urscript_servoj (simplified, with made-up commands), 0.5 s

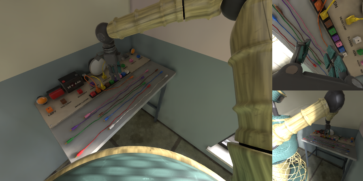R joints 121 10 65 99 -61 -74 -13, 658 138 137, -1 -9 -100, 100 0 -1, 54. Torso joints 569. Base. Camera 129 3 566, 68 2 -73, 3 -100 0
servoj([2.1132, 0.1691, 1.1370, 1.7197, -1.0696, -1.2988, -0.2298])
rq_move(132)
set_torso([0.569])
set_base([0.000, 0.000, 0.0000])

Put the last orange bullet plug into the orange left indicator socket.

servoj([2.1233, 0.0657, 1.0670, 1.6244, -1.1711, -1.4639, -0.4988])
rq_move(133)
set_base([0.000, 0.000, 0.0001])
